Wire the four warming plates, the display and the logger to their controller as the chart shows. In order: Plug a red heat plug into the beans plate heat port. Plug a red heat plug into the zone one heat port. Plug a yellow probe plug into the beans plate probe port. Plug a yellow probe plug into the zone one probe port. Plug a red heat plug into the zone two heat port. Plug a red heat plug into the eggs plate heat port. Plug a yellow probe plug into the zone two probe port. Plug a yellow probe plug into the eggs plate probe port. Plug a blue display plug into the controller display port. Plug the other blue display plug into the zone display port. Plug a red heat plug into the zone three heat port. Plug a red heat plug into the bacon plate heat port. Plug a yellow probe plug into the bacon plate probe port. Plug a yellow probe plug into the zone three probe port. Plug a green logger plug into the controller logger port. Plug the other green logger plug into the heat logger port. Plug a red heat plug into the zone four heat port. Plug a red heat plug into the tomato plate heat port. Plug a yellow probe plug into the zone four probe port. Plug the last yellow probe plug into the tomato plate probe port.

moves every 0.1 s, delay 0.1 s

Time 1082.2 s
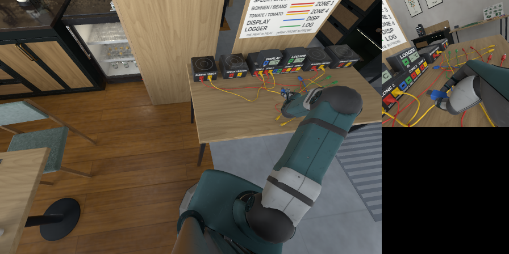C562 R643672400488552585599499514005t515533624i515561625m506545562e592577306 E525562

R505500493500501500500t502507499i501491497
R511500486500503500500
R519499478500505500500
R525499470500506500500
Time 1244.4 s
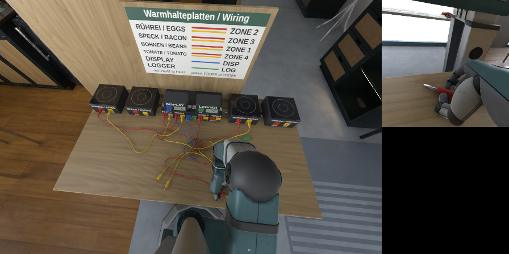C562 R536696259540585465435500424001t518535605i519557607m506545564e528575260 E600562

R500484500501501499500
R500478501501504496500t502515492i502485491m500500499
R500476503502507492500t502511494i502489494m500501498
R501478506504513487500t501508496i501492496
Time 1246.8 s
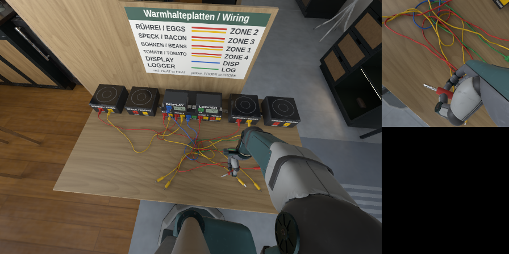C562 R543666277489565425505576565002t518534606i518557608m506545563e535547237 E600562

R505491506507531493500t501509496i502490495
R504490505507531494500t501511494i502489494
R504490505507531495500t501510495i502490495
R505490505507531496500t501511494i502489494m500499501
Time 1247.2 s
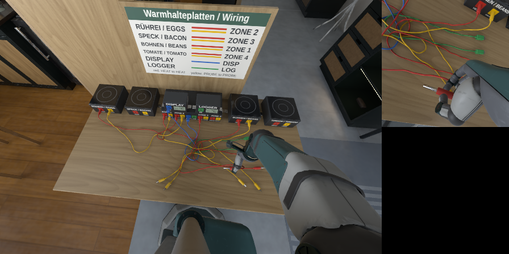C562 R545662281464574444543567561002t517534606i518557608m506546562e535542230 E600562

R505490505507531497500t501510496i502490495
R504491505508530497500t501509496i502491495
R503492504507527498500
R502494503505521499500
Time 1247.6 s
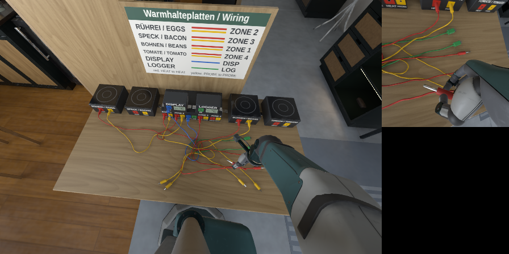C562 R546658285447582477573557537002t517534606i519557608m506545563e533537222 E600562

R502496502504514499500
R502498501502507500500
hold
R500500500
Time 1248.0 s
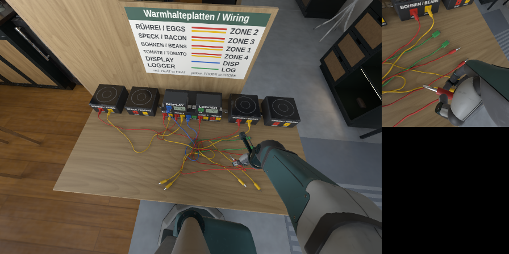C562 R547657286445583491579556526002t517534606i519557608m506545563e533536220 E600562

R500500500500500500500
hold
B495500501
B487500503
B477500502
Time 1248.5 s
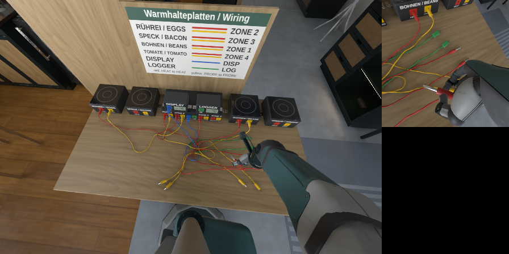C562 R547657286444583491579556526002t517534606i519557608m506545563e532536220 E600562

B468500500
B460501500
B452501502
B446501505
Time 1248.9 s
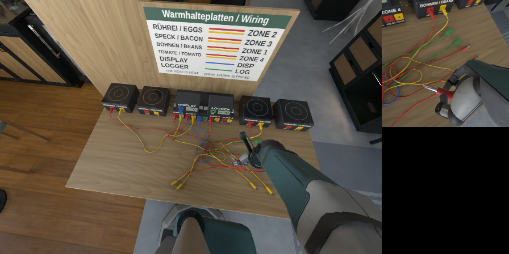C562 R547657286444583491579556526002t517534606i519557608m506545563e529536220 E600562

B440501508
B436501510
B434501512
B433500514
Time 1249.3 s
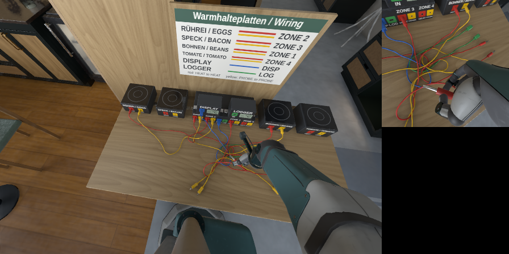C562 R547657286444583491579556526002t517534606i519557608m506545563e532536220 E600562

B433500516
B434500514
B436500514
B440500514
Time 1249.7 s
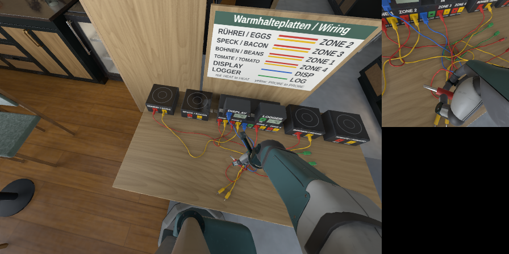C562 R547657286444583491579556526002t517534606i519557608m506545563e529536220 E600562

B445500513
B452500512
B459500510
B468501508
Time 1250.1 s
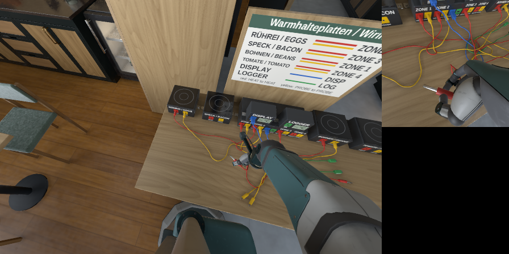C562 R547657286445583491579556526002t517534606i519557608m506545563e533536220 E600562

B477501506
B486501506
hold
hold
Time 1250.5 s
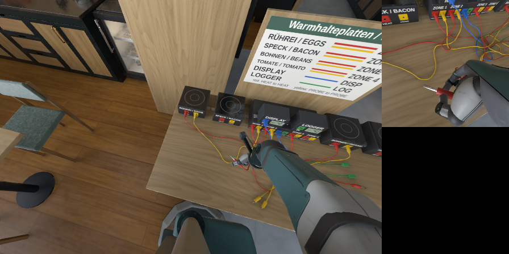C562 R547657286445583491579556526002t517534606i519557608m506545563e533536220 E600562

hold
hold
hold
hold
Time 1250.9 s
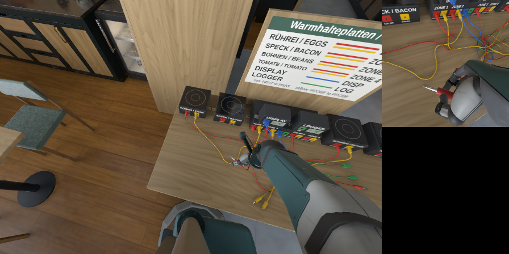C562 R547657286444583491579556526002t517534606i519557608m506545563e533536220 E600562

B500500500
E490500
E465500
E432500
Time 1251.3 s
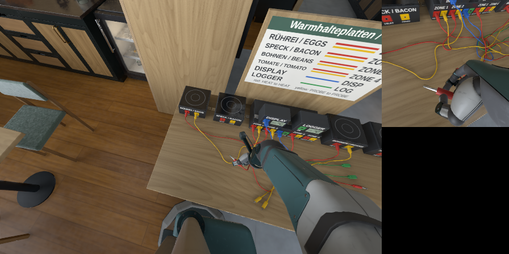C562 R546657287445583491579556527002t517534606i519557608m506545563e533536220 E599562

E401500
E381500
E378500
E392500
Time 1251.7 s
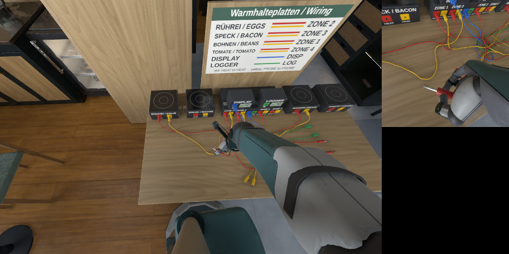C562 R524657300452583472564556553002t517534606i519557608m506545563e535536233 E578562

E422500
hold
hold
hold
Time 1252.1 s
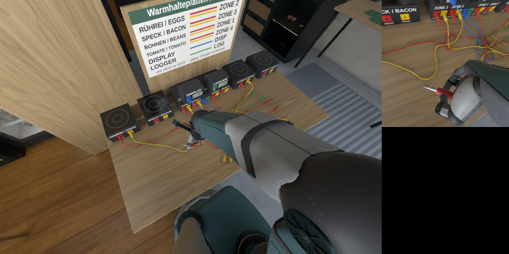C562 R496657305466583455539556573002t517534606i519557608m506545563e532536247 E556562

hold
hold
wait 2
R493500505501505501500
R484501511502510502500
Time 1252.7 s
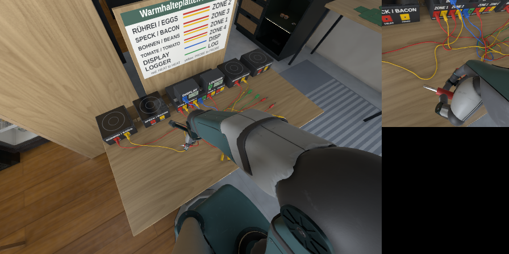C562 R494657305467583454537556574002t517534606i519557608m506545563e531536248 E555562

R475503517503515504500
R469504522504520506500t502510495
R465503525504522507500t503512494i502489494
R463503526503523508500t503514493i502487493
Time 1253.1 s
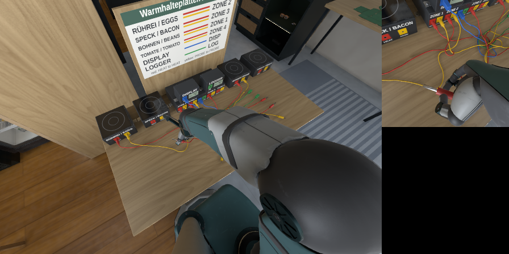C562 R484658313453582467550555567002t517534606i519557608m506545563e527539252 E555562

R462505526503524509500t503515491i502485491
R463508525503524510500t502517490i501484489
R465516523502522510500t502519489i503483489
R469524522502519509500
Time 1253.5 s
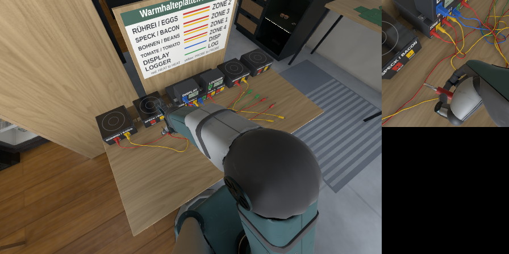C562 R464661327434574493564561546001t519535606i519557608m506545563e517547260 E555562

R474528519501515508500
R480528516501512506500t502518489
R486527513501508504500
R491526510500504502500
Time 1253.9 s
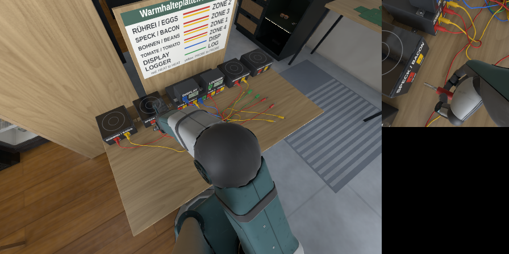C562 R453673335427567509566568532001t518535606i518557608m506545563e509558268 E555562

R493526509500502501500
R494525509501501501500t502517490i504484490
R496521508t502514492i503487492
R498516505t502513493i503487493
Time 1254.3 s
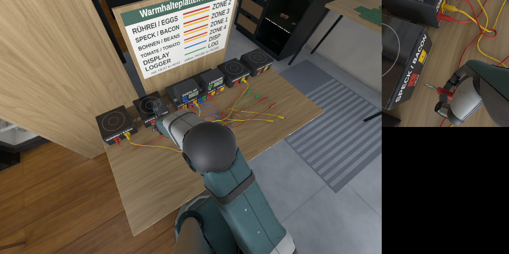C562 R450683339426566511566569531001t518535606i518557608m506545563e506565272 E555562

R500508502t501509496i502491496m500501499
hold
Rt500508496i502491495
hold
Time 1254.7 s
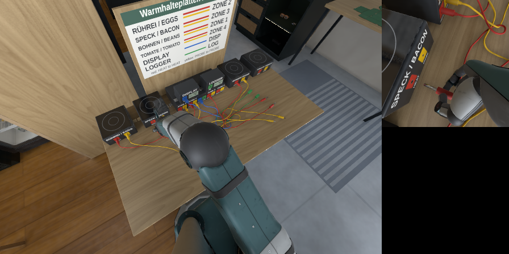C562 R450687340426566511566569531002t519534606i519557609m506546562e505569274 E555562

R500500501
R497500505502499501500
R495501508503498501500
R495502509503498501500
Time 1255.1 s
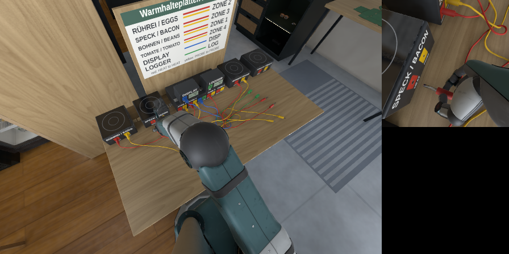C562 R449687342425566512565569532002t518534606i519557609m506546562e505569274 E555562

R495501508503499501500
R495500507502499501500
R497500505
R497500505
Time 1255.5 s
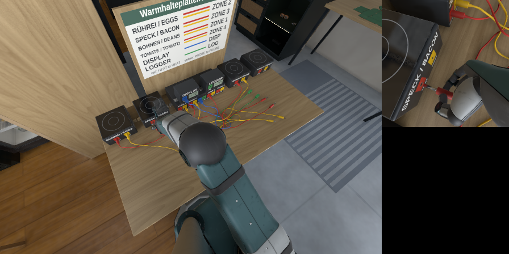C562 R446688345424564512563568536002t518534606i519557609m506546562e504572275 E555562

R497500505
hold
R500499501
hold
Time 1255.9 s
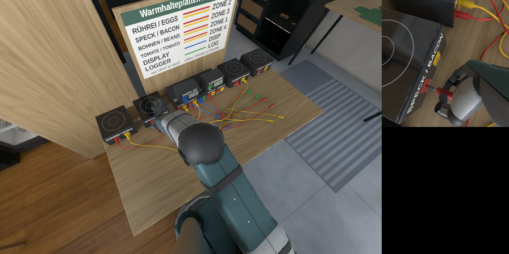C562 R445688347424564512563568536002t518534606i519557609m506546562e504573276 E555562

hold
R498499504499501500500
R496499507498502500500
R496499507
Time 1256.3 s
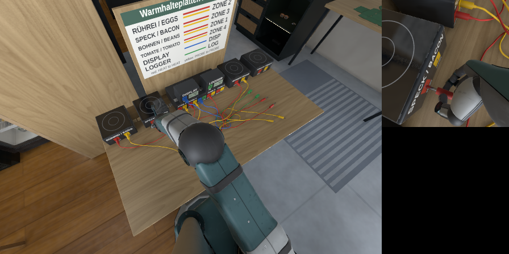C562 R445687348424564512564568535002t518534606i519557608m506546562e503574276 E555562

R496499506t502511495i502489494m500499501
R495499506t502513494i502488493
R495498506500500500500t502514493i502486491
R496498506t502516491i501484489
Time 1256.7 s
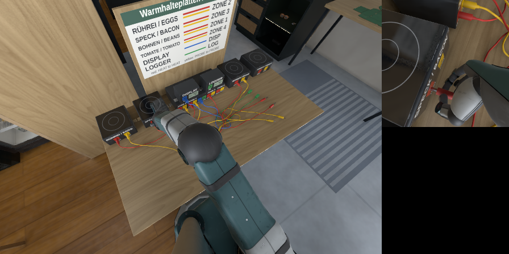C562 R444688350425565512565569533002t517534606i521557609m506545563e503576277 E555562

R495498507t504518490i502483488
R495498507i503482488
R495498508
R494498509
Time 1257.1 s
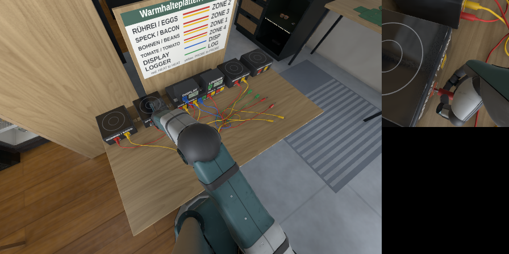C562 R443687351425565512565569533001t515535606i518557608m506545563e502577278 E555562

R493498509
R495498507
hold
hold
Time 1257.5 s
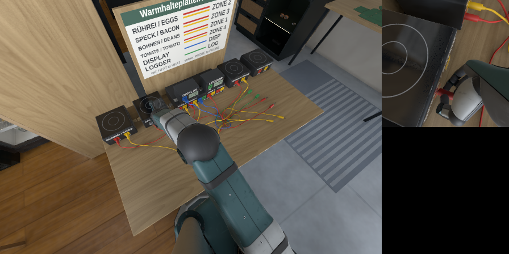C562 R442687353425565512565569533001t516535606i518557608m506545563e502578278 E555562

hold
R499499501
R500499500t503514493i503486492
Rt501505498i501495498
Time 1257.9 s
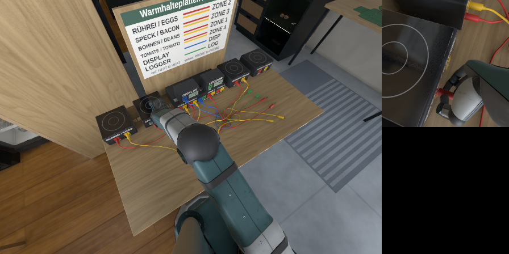C562 R442687353425565512565569533001t516535606i518557608m506545563e502578278 E555562

Rt499499500i500501500
Rt500497500i500503500
R499500500t500495500i500505499
Rt501492501i499509499m500499505
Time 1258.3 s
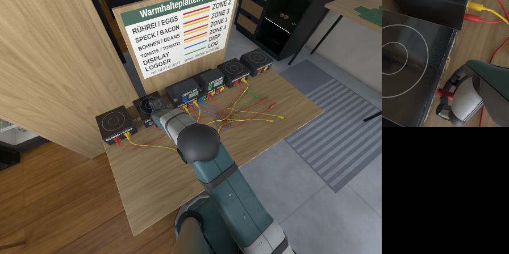C562 R442687353425565513564569534006t516531606i518560608m506545563e502578278 E555562

Rt501494500i499507499m500498507
Rt501499500i499504500m500499509
hold
Rt501502500i500499500m500501504
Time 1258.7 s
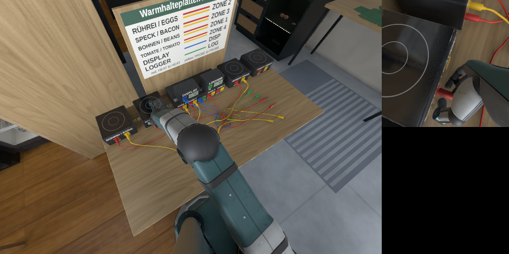C562 R442687353425565512564569534013t517527606i517567608m507543571e502578278 E555562

Rm500500503
Rm500501503
Rm499501503
R501500500m499501503
R506495499500501500500
R511489498500502500500t499495500i499505500m500500502
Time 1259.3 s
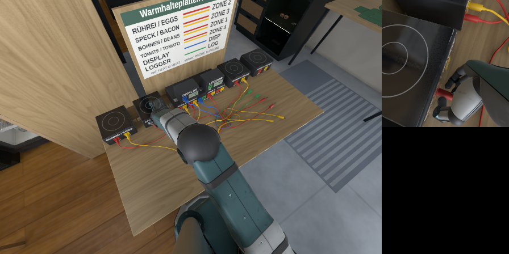C562 R443687353425565512565569534012t517528606i517566608m506544575e503577278 E555562

R515484495500502500500m501500500
R516480492m500500499
R517473487500500499500t500498500i500501500
R519468483500497498500m500500499
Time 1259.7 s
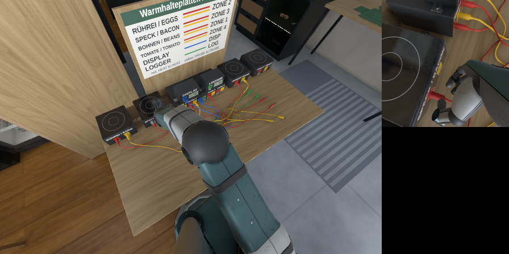C562 R449679350425565514565569532019t516524606i517571608m506544575e508566274 E555562

R526469479499491494500
R534474477498484491500
R539481477498480489500
R541486476497478489500
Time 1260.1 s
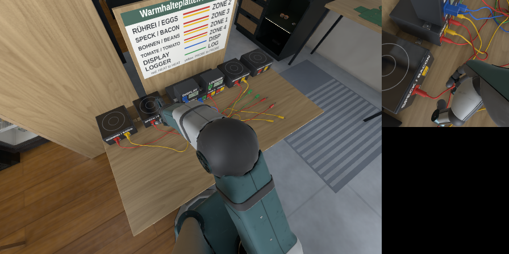C562 R460668342429570504566564540019t517523606i517571608m506544574e514555268 E555562

R542491476496477489500
R543496476495477489500
R543499476495477490500
R543500475494477492500
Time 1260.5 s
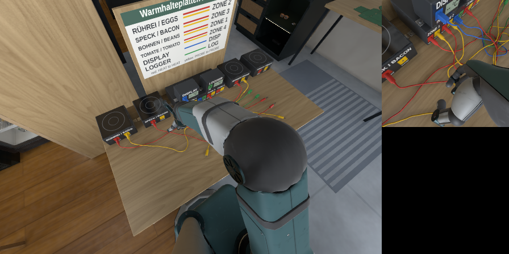C562 R481664329446581476557556560019t517523606i517571608m506544574e525546262 E555562

R543500475493477492500
R543500476493477494500
R543500476493478495500
R543500475492478496500
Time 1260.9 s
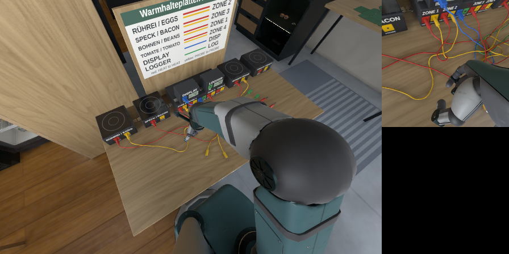C562 R501664317467582454540556572019t517523606i517571608m506544574e532542259 E555562

R543501475491478497500
R543501475491479498500
R542501474491480499500
R542500474491481501500
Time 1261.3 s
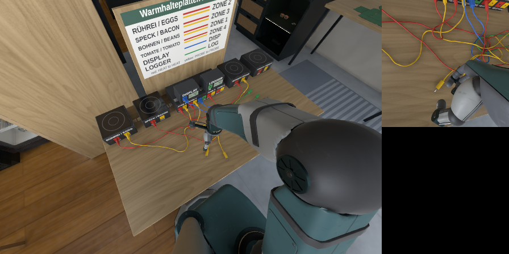C562 R518664306486577438521563575019t517523606i517571608m506544574e537540258 E555562

R542500474491481502500
R542501474491482503500
R541501474491483505500
R541501474492484506500
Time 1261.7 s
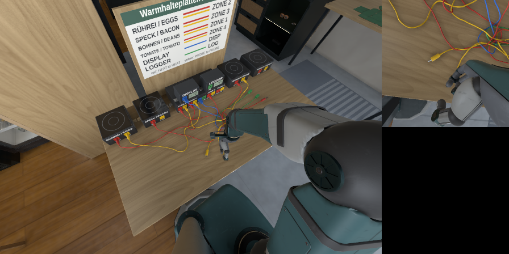C562 R538664294503569427498573569019t517523606i517571608m506544574e545539257 E555562

R541501474492485507500
R541501474492486508500
R540501475493488510500
R540500475494489511500
